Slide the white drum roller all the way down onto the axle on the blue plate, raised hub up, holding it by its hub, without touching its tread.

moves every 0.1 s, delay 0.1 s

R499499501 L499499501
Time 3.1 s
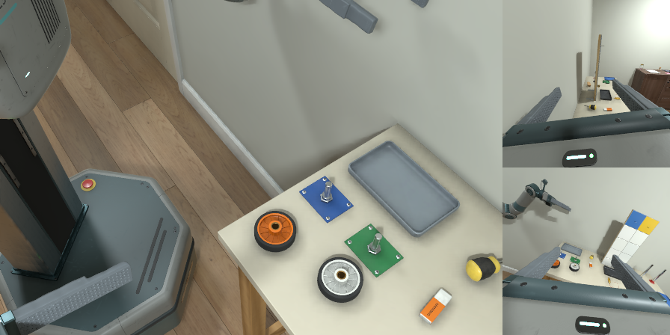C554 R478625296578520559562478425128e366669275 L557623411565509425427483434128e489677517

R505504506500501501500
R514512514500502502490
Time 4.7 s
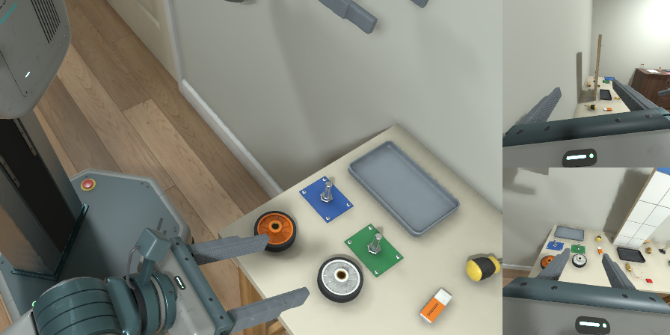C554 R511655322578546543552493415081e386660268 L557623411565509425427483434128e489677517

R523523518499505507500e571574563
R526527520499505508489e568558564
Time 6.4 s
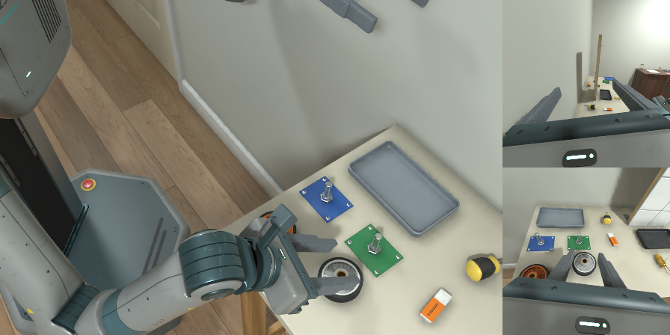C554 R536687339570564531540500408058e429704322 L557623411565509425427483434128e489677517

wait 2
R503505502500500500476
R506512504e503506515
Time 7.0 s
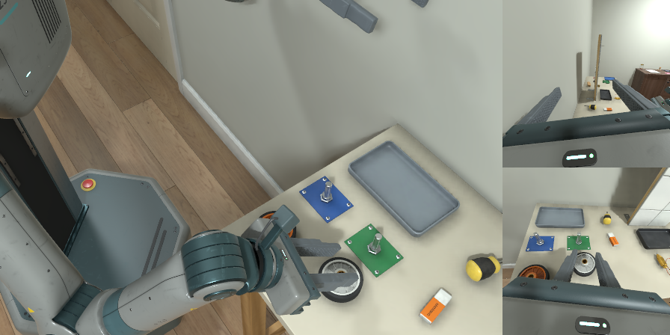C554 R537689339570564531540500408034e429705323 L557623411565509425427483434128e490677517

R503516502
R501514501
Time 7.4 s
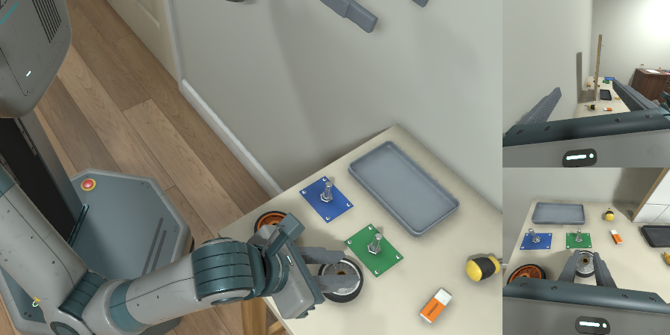C554 R538694340570564531540500408034e428708330 L557623411565509425427483434128e489677517

R499505500
hold
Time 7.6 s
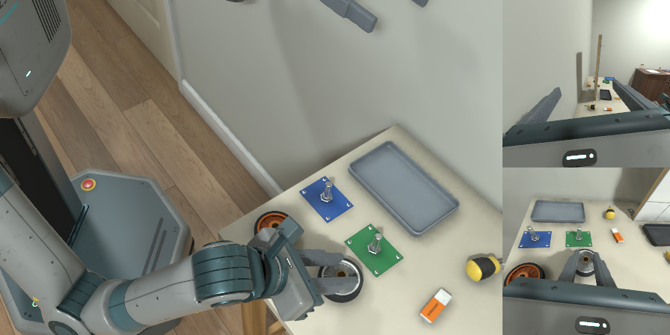C554 R538697340570564531540500408034e427709330 L557623411565509425427483434128e489677517

hold
hold
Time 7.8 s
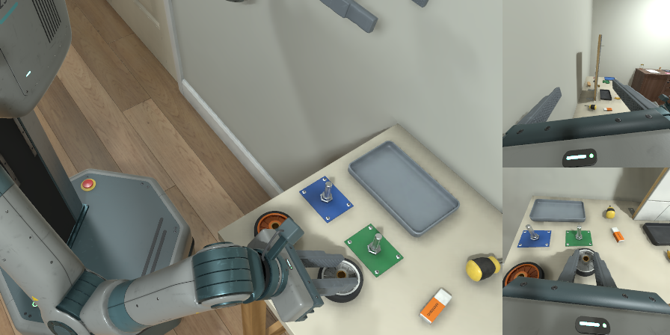C554 R538697340570564531540500408034e427709330 L557623411565509425427483434128e489677517

R499499500500500500466
hold
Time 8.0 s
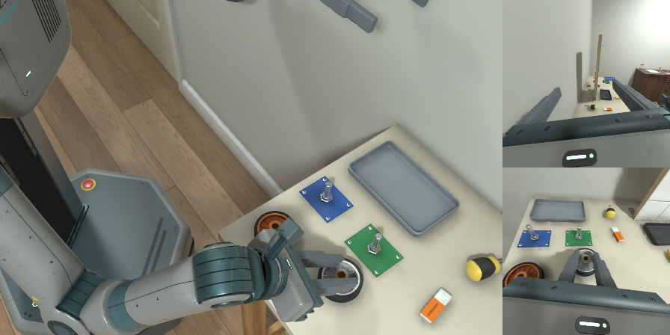C554 R538698340570564531540500408034e427709330 L557623411565509425427483434128e489677517

hold
hold
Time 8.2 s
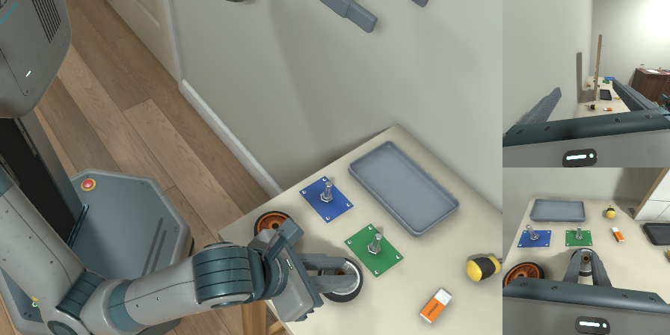C554 R538698340570564531540500408023e427709330 L557623411565509425427483434128e489677517

R499497500
R499489500
R499478500
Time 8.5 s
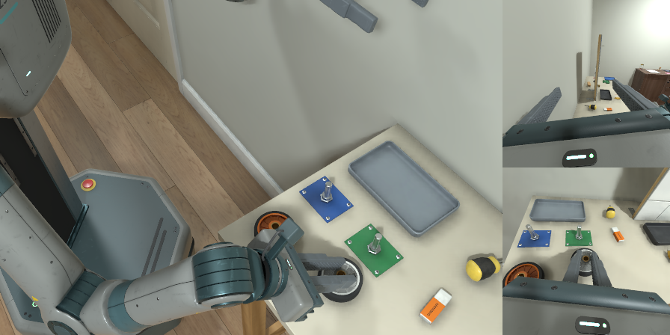C554 R538698340570564531540500408023e427709330 L557623411565509425427483434128e489677517

R499465502500499500500
R499457506500498500500
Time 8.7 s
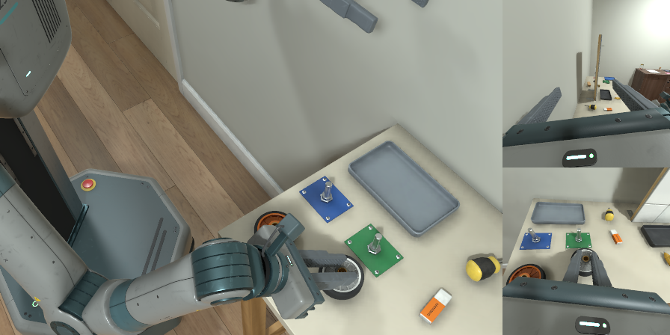C554 R538693340570564531540500408023e429708330 L557623411565509425427483434128e489677517

R498457521500496500500
R497465538500494500500
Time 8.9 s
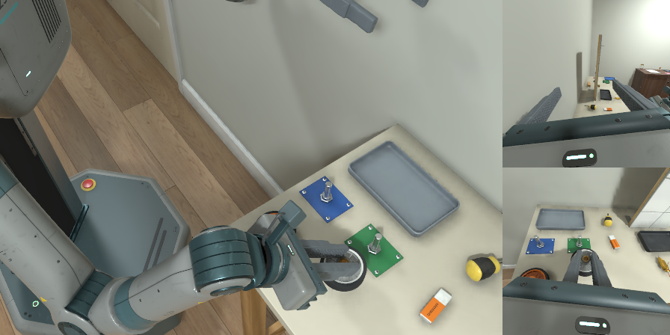C554 R538685341570564532541500409023e433705328 L557623411565509425427483434128e489677517

R496478554500492500500e521494515
R496490561500490500500
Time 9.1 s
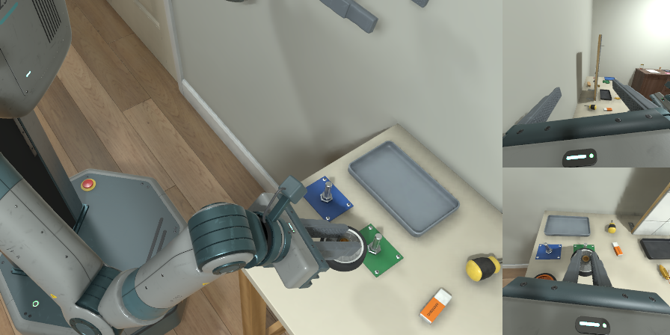C554 R538680348569564534544500410023e438703329 L557623411565509425427483434128e489677517

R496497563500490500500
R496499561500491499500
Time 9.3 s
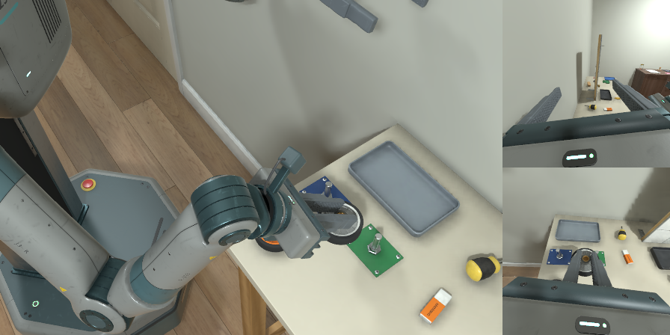C554 R537679357567565537548500412023e441702333 L557624411565509425427483434128e489677517

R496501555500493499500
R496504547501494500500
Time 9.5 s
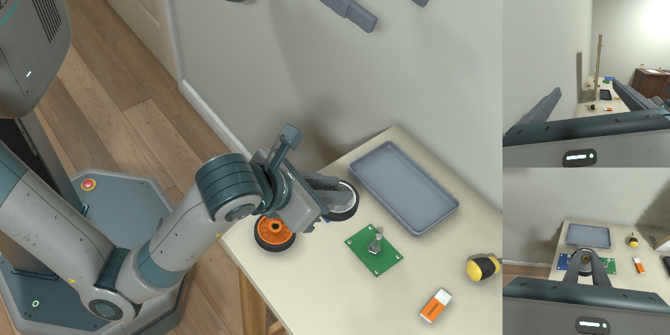C554 R537679370565564541554499416023e443703338 L557624411565509425427483434128e489677517

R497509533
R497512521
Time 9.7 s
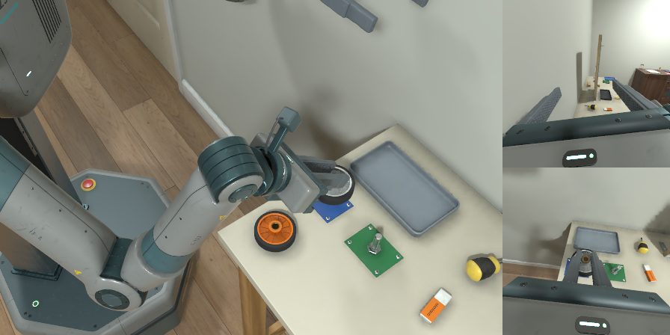C554 R537679377563564543556499417023e443704342 L557623411565509425427483434128e489677517

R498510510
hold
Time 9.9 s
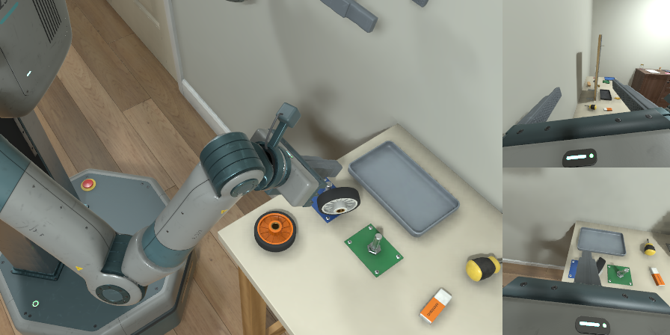C554 R536682382563564544558500418000e443705345 L557623411565509425427483434128e489677517

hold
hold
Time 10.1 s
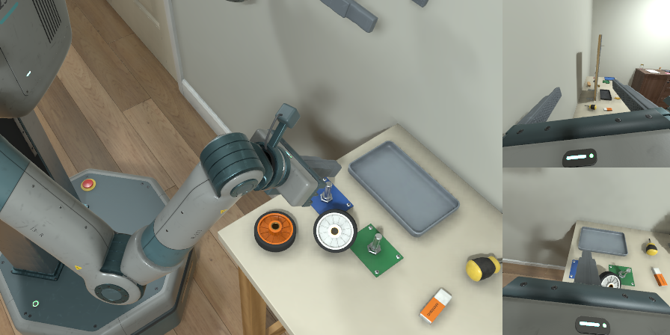C554 R536683382563564544558500418000e442706346 L557623411565509425427483434128e489677517

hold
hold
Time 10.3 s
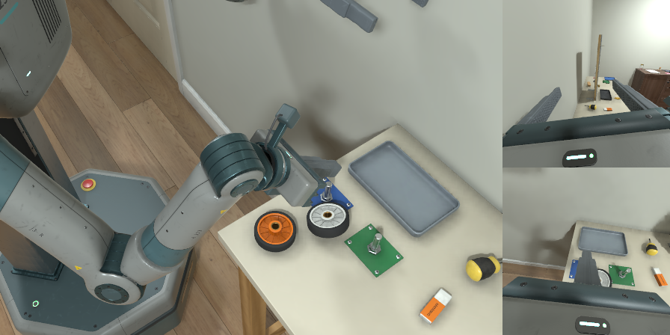C554 R536683382563564544558500418000e442706346 L557623411565509425427483434128e489677517

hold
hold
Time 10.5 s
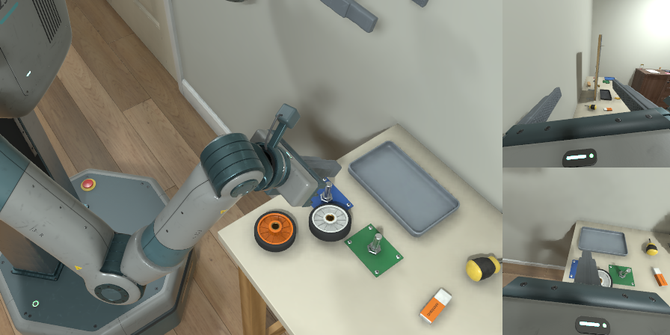C554 R536683382563564544558500418000e442706346 L557623411565509425427483434128e489677517

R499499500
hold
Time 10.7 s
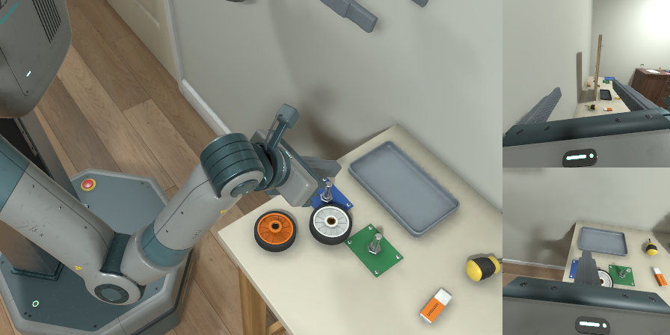C554 R536683382563564544558500418000e442706346 L557623411565509425427483434128e489677517

R500500496500500500540
R503502482500500500540
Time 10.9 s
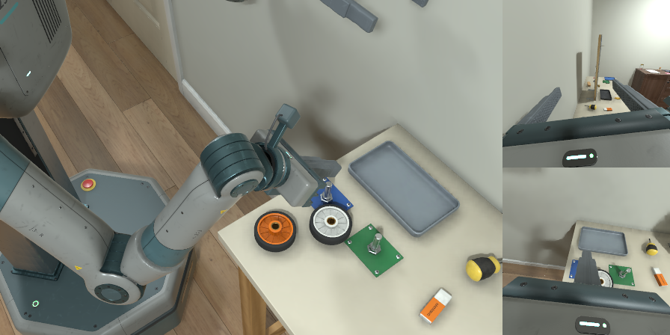C554 R536683382563564544558500418000e442706346 L557623411565509425427483434128e489677517

R507505467500500500540
R509507456500500500519
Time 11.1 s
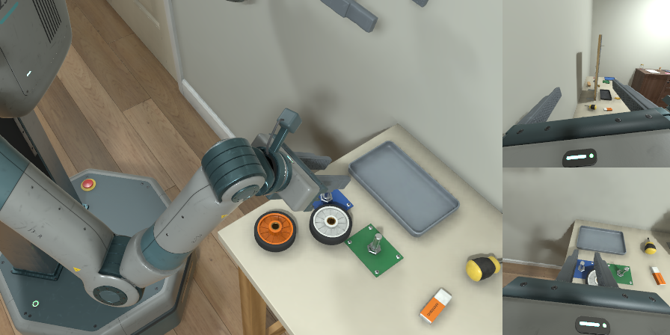C554 R537683380562564544558500418039e441706345 L557623411565509425427483434128e489677517

R510508453
R509507458
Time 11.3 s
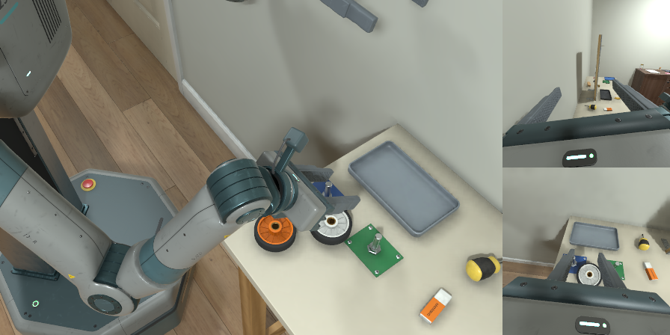C554 R539685371562564544558500418058e441705341 L557623411565509425427483434128e489677517

R506505468
R503502482
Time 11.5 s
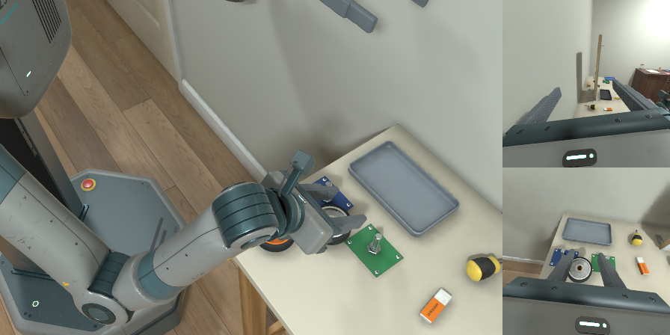C554 R541687363562564545558501418058e440704337 L557623411565509425427483434128e489677517

hold
hold
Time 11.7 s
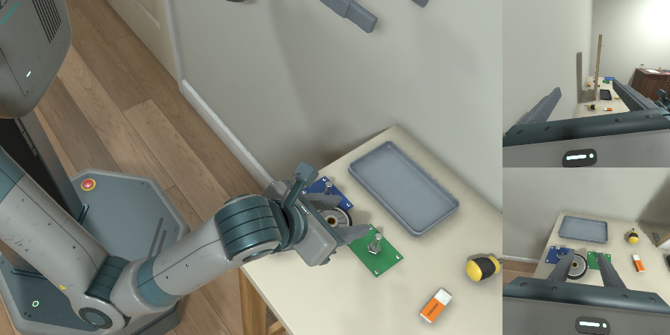C554 R541687360562564545558501418058e439704334 L557623411565509425427483434128e489677517

hold
R494500507500500500477
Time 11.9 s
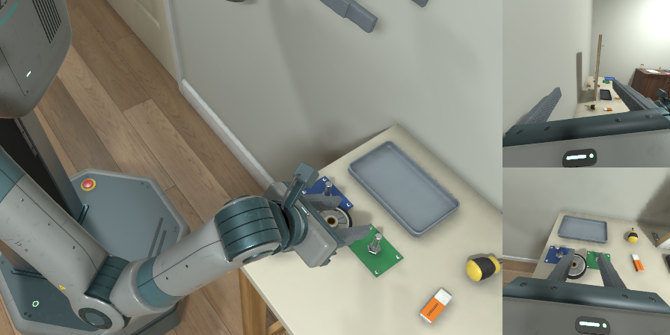C554 R541687360562564544558500418058e439704334 L557623411565509425427483434128e489677517

R489501514500500500476
R487506516
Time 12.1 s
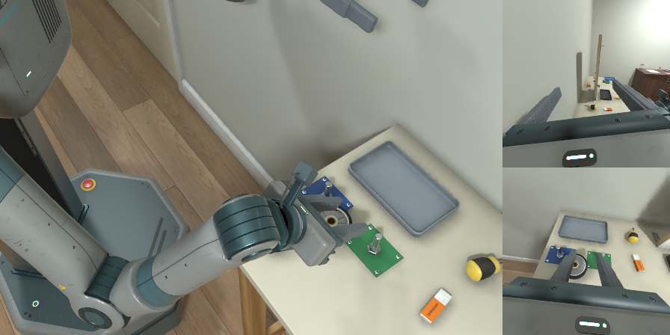C554 R541687361562564544558500418050e439704334 L557623411565509425427483434128e489677517

R488510514
R493514508
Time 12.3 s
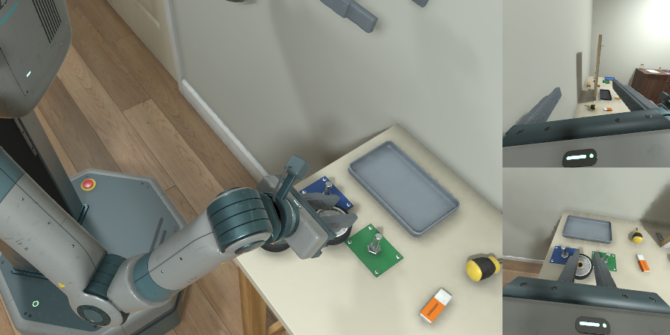C554 R538689364562564544558500418034e438706336 L557623411565509425427483434128e489677517

R496515504e488507502
R498515501e489506500
